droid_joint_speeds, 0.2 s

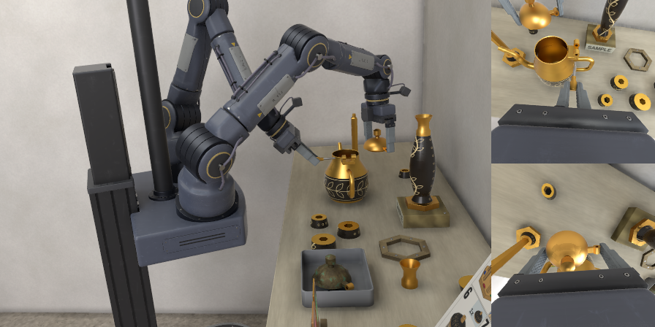R joints -19 56 0 59 -24 74 26, 612 -74 139, 0 -7 -100, 2 -100 7, 103. L joints -58 38 -4 126 -105 31 127, 395 -99 141, 64 -25 -73, -36 -93 0, 12. Torso joints 501. Base. Camera -109 -1292 585, 24 92 -32, 95 -28 -10

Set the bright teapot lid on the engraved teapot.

[-0.13, -0.63, 0.04, 0.77, 0.02, -0.06, 0.77, 0.21, 0.00, 0.01, 0.00, 0.00, -0.01, 0.00, 0.01, 1.00, 0.001, 0.000, 0.000, 0.00]
